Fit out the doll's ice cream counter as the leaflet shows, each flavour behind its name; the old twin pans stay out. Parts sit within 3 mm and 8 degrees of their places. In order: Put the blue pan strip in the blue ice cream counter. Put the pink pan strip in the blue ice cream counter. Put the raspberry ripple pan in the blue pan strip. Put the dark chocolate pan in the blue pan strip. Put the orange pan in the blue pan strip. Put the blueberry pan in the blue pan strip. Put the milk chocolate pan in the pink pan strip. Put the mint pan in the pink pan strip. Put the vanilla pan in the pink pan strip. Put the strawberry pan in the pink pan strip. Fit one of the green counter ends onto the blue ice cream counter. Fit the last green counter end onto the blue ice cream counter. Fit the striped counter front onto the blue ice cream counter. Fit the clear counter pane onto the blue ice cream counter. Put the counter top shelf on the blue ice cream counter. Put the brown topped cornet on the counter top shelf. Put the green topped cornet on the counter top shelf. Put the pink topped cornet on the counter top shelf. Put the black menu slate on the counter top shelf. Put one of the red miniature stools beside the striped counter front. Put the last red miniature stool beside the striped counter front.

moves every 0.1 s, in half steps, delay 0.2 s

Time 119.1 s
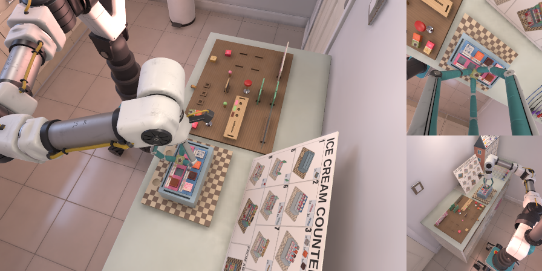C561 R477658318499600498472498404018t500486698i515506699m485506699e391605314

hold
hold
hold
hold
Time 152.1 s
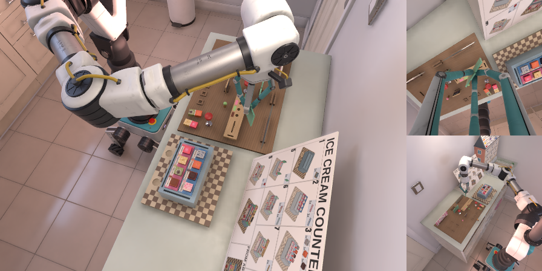C561 R521648351501600502405502470001t500491700i505504700m495504699e436599326

R420488413500448500500
R420488413500448500500
R419490411500448500500
R417492408500448500500
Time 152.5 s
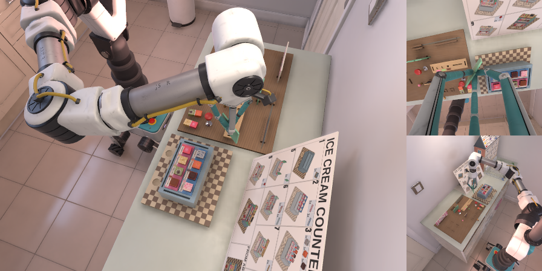C561 R509647337501600502417502445001t500491700i505504700m495504699e424600321

R415496408500450500500e416502480
R416498406500454500500e417500484
R414504405500456500500
R414510405498460500500
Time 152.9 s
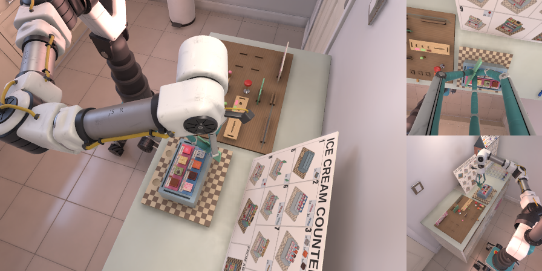C561 R495646320501600503438503422001t500491700i505504700m495504699e409600316

R421526417498464500500
R436536431498472500500
R461540458500482500500i491494496m507495497
R480536481500490500500
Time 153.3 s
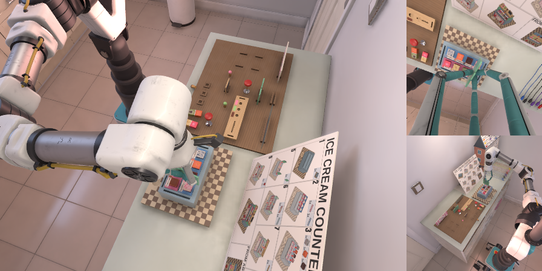C561 R478649302501600503462503408001t500491700i505504700m495504699e392602314

R493524496
hold
hold
hold
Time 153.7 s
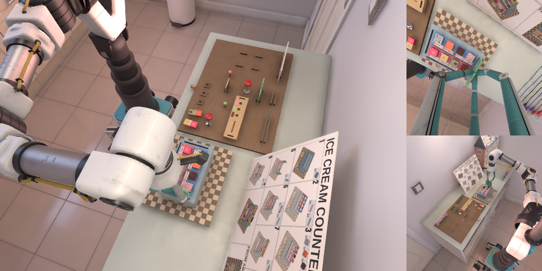C561 R474655298500600503468503405001t500491700i504504700m495504699e389604314

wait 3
R501496504
hold
hold
R499496504
hold
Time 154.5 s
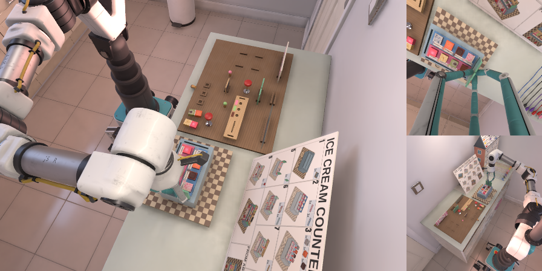C561 R475655298500600503468503405001t500491700i504504700m495504699e390604314

hold
R497496503500498498500
R496498501
hold
R498500501502500499500
R499502504
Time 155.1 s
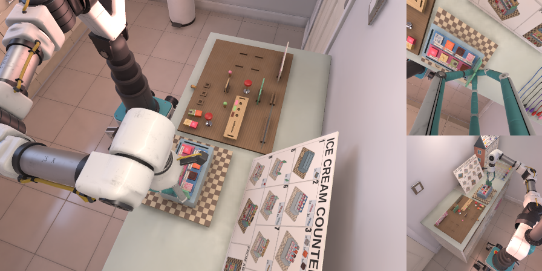C561 R474655298501600503468504405001t500491700i504504700m495504699e389604314

R497506503
R497506503
R499508504
R499506504
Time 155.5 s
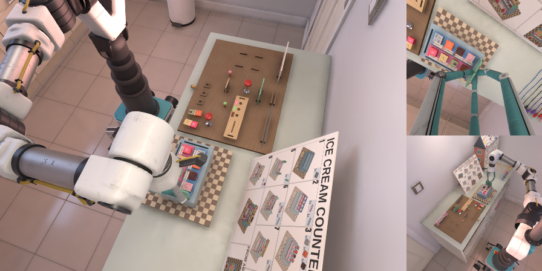C561 R474656298501600505468505405001t500491700i504504700m495504699e389604314

R499506504
hold
R500500502
hold
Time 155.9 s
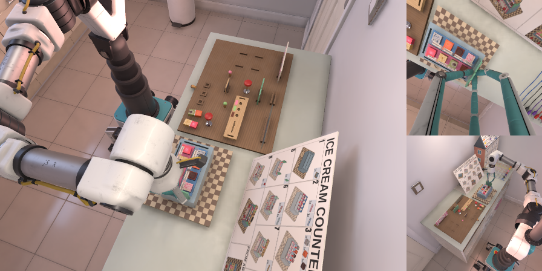C561 R474658298502600505468505405001t500491700i504504700m495504699e388605314

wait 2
Rt500504498i496497498m504497498
Rt500501500i500500501m500500501
Rt500499500i501500500m499500500
Rt500498500i501501500m499501500
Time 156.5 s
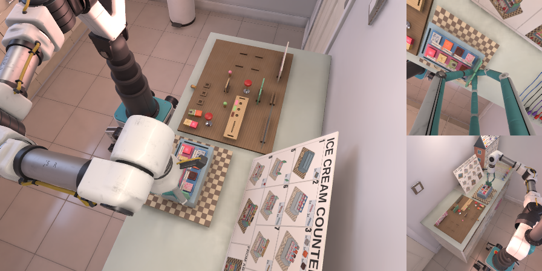C561 R474658298502600505468505405002t500491700i504504700m495504699e388605314

Ri502501499m498501499
Rt500498500i503501500m497501500
Rt500493500i508504500m493503500
Rt500495500i507503500
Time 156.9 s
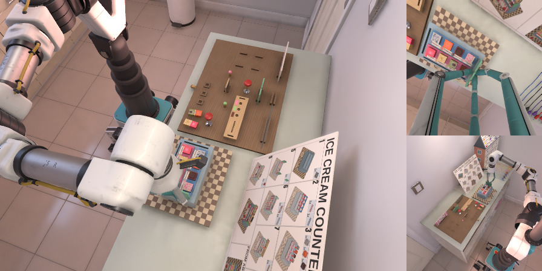C561 R474658298502600505468505405006t500489700i506506700m493505699e388605314

hold
Ri502500500
hold
hold
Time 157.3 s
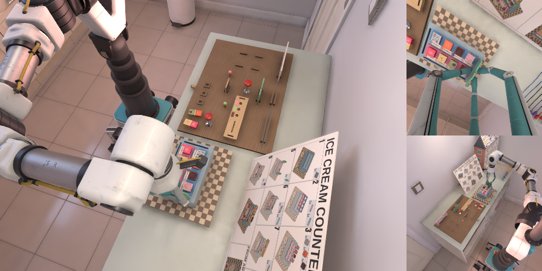C561 R474658298502600505468505405020t500483700i514509700m487508700e388605314

hold
R497484503t500498500i502501500m497501500
R499468504
R502448507498502500500m498501500
R508436516498506500500
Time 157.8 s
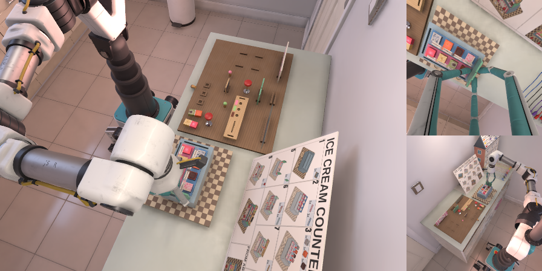C561 R474658298501600505468505405021t500483700i514508700m486508700e388605314

R524438539500514502500
R542446564500522502500
R559464588500530502500e559484504
R568478603500538502500
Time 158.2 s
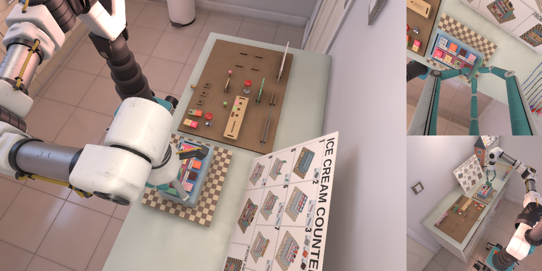C561 R477647301502600504463504407024t500481700i516509700m484509700e394602314

R571490607500542502500
R573496608500546502500
R571502605500548502500
R570506605500552502500
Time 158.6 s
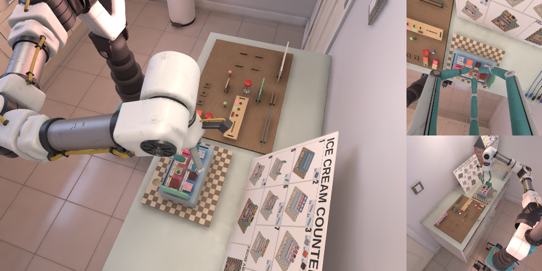C561 R487644316501600503446503416024t500481700i516509700m484509700e402600315

R568508603500552500500
R568510601500554500500e573500522
R567510600500554500500e578494527
R567510600500554502500
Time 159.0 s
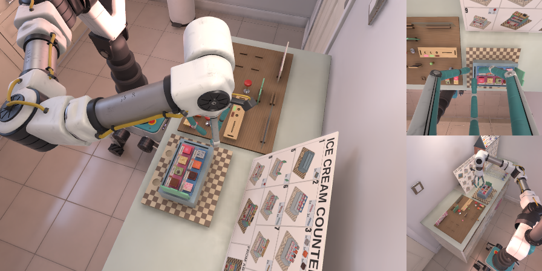C561 R500645334501600502423502436024t500481700i516509700m484509700e416600318

R567510600500554500500
R567512600500554500500
R568514601500552500500
R568516603500552500500
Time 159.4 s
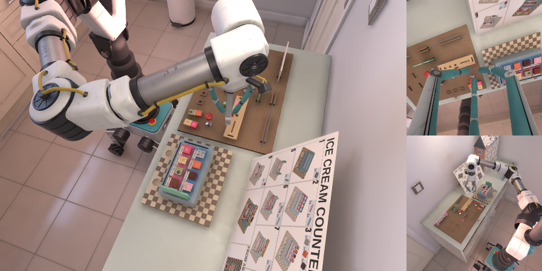C561 R512647351500600502407501464024t500481700i516509700m484509700e431599324

R568520603500550500500
R568522603498550500500
R570528603498546500500
R570534603498542500500
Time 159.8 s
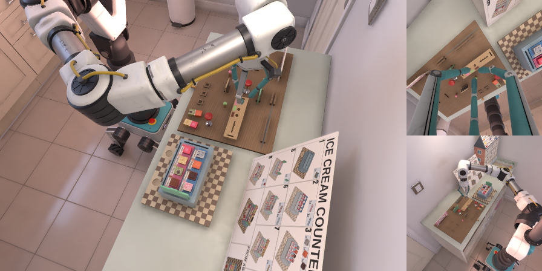C561 R525651368500600502400500495024t500481700i516509700m484509700e446599332

R562546593500536500500
R551556578500530500500
R533554551500520498500
R516542527500512498500
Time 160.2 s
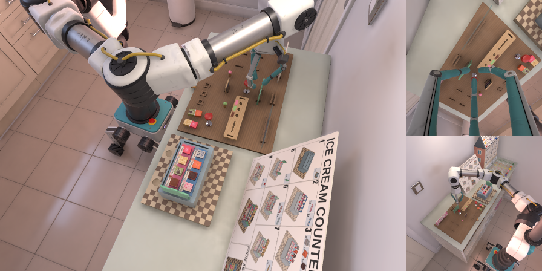C561 R538658387500600501403500524024t500481700i516509700m484509700e462602347

R504524509
hold
hold
hold
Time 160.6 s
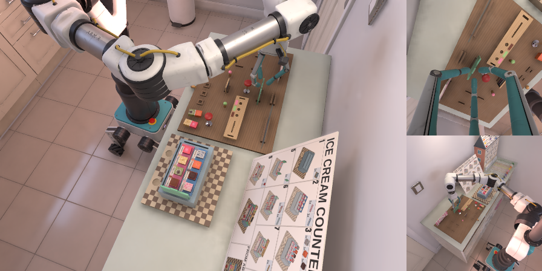C561 R542666392500600501405500531024t500481700i516509700m484509700e464605349

R497506503
R499518504
R500530502
R500536502
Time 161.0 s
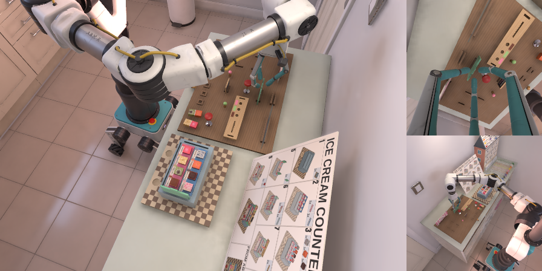C561 R542667392500600501405500531024t500481700i516509700m484509700e464606349

R498532501
R497522503
R499510504
hold
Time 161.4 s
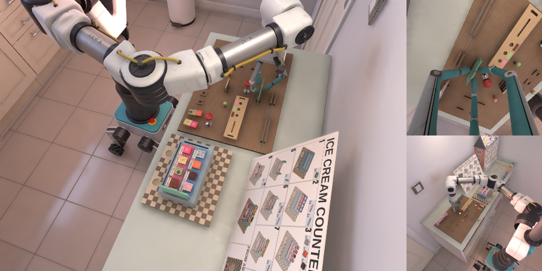C561 R542673392500600501405500531024t500481700i516509700m484509700e464608349

hold
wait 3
Rt500507500i495497500m504497500
hold
Rt500507500i495497500m505497500
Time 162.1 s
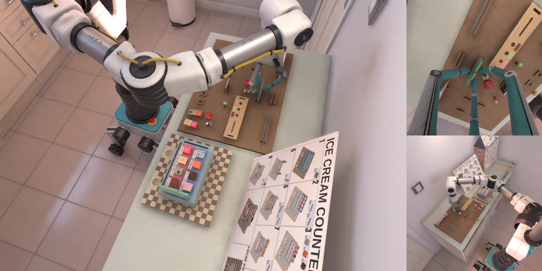C561 R542674392500600501405500531022t500483700i515509700m485509700e464609349

Rt500507500i495497500m505498500
Rt500507500i495497500m505498500
Rt500503500i495497500m505497500
Rt500501499i500499499m505496500
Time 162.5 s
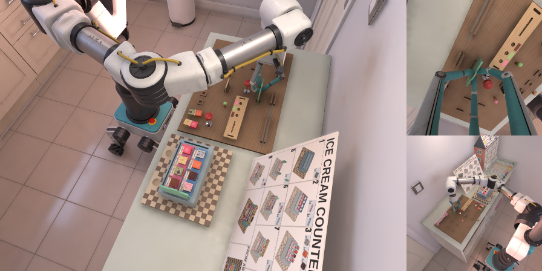C561 R542674392500600501405500531008t500491700i509506700m490506700e464609349

Rm505496500
Rt500504499i498498499m502498499
Rt500509497i492495497m505496497
Rt500511496i488493496m508494495
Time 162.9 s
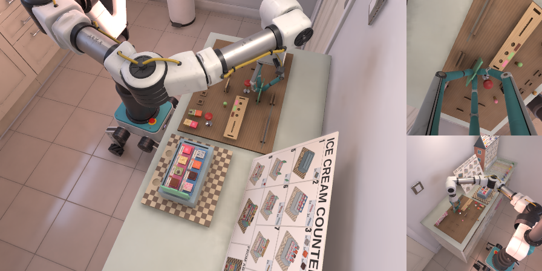C561 R542674392500600501405500531005t500491700i508506700m494505701e464609349

Ri490493496
Rm508493496
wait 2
R498486501
R498474501
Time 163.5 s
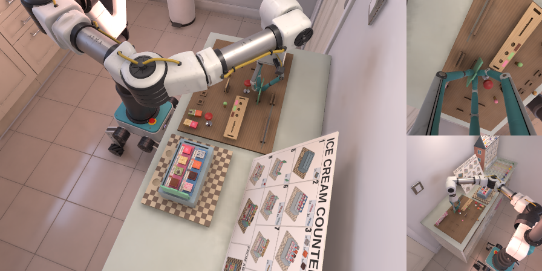C561 R542674392500600501405500531002t500493700i505505699m495505699e463609349

R498456501498498500500
R496442499498494500500
R483428486500482500500
R466422469500470500500
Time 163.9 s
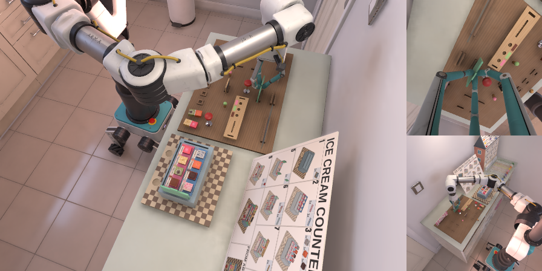C561 R542669392501600500405500530002t500493700i505505699m495505699e463607349

R447426448500458500500
R433438435500450502500
R426450429498444501500
R427462427498440501500
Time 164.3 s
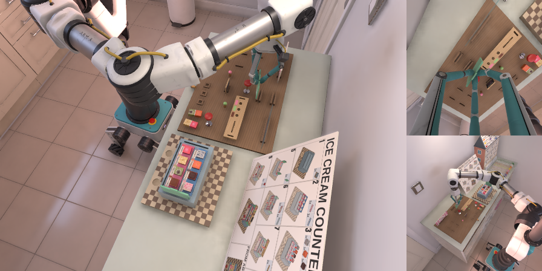C561 R535656385501600500401501512002t500493700i505505699m495505699e459602344

R426468429500438502500
R428474429500436502500e424482447
R428478429500436502500e419472450
R426480429498436501500
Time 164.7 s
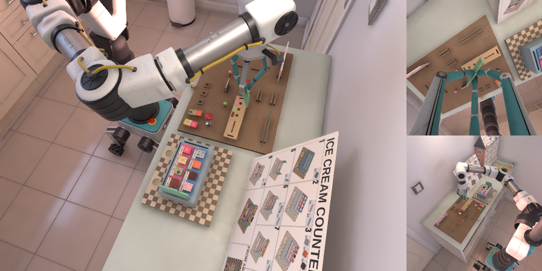C561 R523650372500600500403500476002t500493700i505505699m495505699e447599334

R426482429500436502500
R427486427500436502500
R425490425500438502500
R424492424498438501500
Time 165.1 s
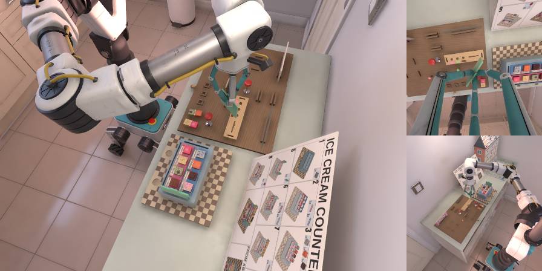C561 R508647357500600500423500436002t500493700i505505699m495505699e429596323

R422498424498442501500
R422506424500444502500
R430522432500454502500
R443534445500464502500
